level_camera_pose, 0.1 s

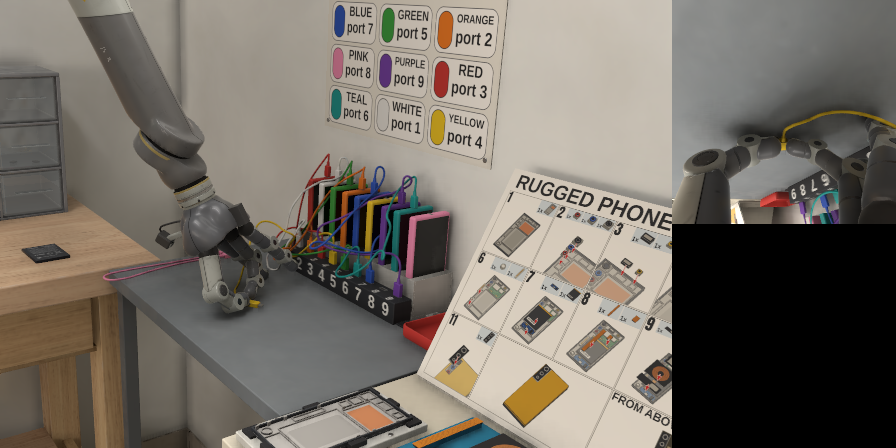R -120 464 1112, 43 90 -2, 34 -14 93, 5, tips 0 -16 158, 30 109 169, 0 12 160, -30 111 168. Base. Camera 473, 1 29 96, 100 -4 0
R470616528543590498534486593005t500500500i500500500m500500500r500500500 B500500500

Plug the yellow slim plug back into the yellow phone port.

R470615528543590498534486593000t500508496i500497502m500487493r500496503
